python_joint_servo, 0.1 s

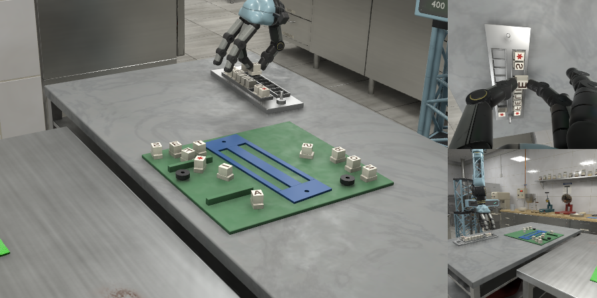R joints 47 36 -1 123 13 15 -38, 456 -406 104, 12 -5 -99, 92 -37 13, 16, tips 0 -21 175, 30 94 176, 0 18 177, -30 95 176. Torso joints 653. Camera 1883 733 702, -68 -60 -42, -66 75 2
arm.servo_j([0.815, 0.626, -0.010, 2.143, 0.230, 0.263, -0.662])
arm.gripper.move(0.016)
arm.move_thumb(0.000, -0.021, 0.175)
arm.move_index(0.030, 0.094, 0.176)
arm.move_middle(0.000, 0.018, 0.177)
arm.move_ring(-0.030, 0.095, 0.176)
torso.move(0.653)

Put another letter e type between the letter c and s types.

arm.servo_j([0.841, 0.651, 0.005, 2.145, 0.230, 0.236, -0.677])
arm.gripper.move(0.001)
arm.move_thumb(0.000, -0.002, 0.167)
arm.move_middle(0.000, -0.010, 0.164)
